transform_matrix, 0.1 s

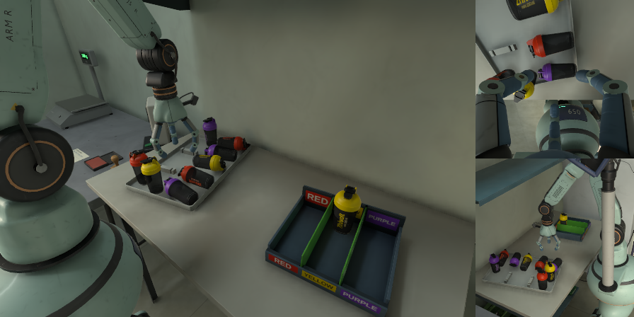R 331 76 171, 0 -2 -100, -49 -87 1, 76, tips 0 -46 146, 40 23 146, -40 23 146. Base. Camera -32 -512 516, 62 59 -51, 67 -74 -5
matrix: 0.873 -0.487 0.004 0.331 -0.487 -0.873 -0.015 0.076 0.011 0.011 -1.000 0.171; gripper: 0.076; thumb: 0.000 -0.046 0.146; index: 0.040 0.023 0.146; middle: -0.040 0.023 0.146
base: 0.000 0.000 0.000

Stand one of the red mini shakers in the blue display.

matrix: 0.929 -0.369 0.004 0.312 -0.369 -0.929 0.003 0.134 0.003 -0.004 -1.000 0.171; gripper: 0.077; index: 0.041 0.023 0.146
